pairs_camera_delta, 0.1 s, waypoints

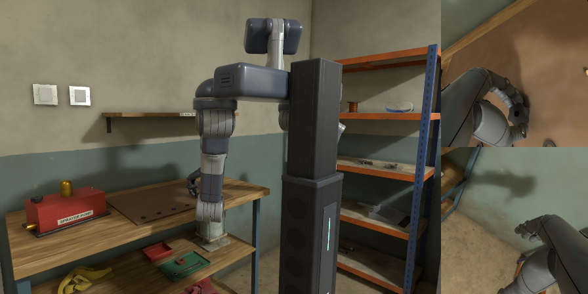R 532 94 1469, 0 99 13, -67 -10 74, 96, tips 15 -12 123, 21 106 124, 4 106 125, -13 107 122, -28 104 102. L -102 216 1183, 0 99 12, 89 6 -45, 26, tips 15 -25 124, 24 -66 125, 7 -66 125, -10 -41 58, -21 -40 53. Base. Camera 398, 0 -99 -13

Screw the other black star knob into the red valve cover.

R: position x=+0 y=+0 z=+0 rotation rx=+0.1 ry=+0.0 rz=+0.0 | L: position x=+0 y=+0 z=+1 rotation rx=+0.1 ry=+0.1 rz=+0.2 grip=-14 thumb thumb_x=+1 thumb_y=-15 thumb_z=-4 index index_x=-1 index_y=+7 index_z=-2 middle middle_x=+0 middle_y=+7 middle_z=-2 ring ring_x=+0 ring_y=+0 ring_z=-1 little little_x=+0 little_y=+0 little_z=+0 | base forward=+0 left=+0 turn_left=+0.0
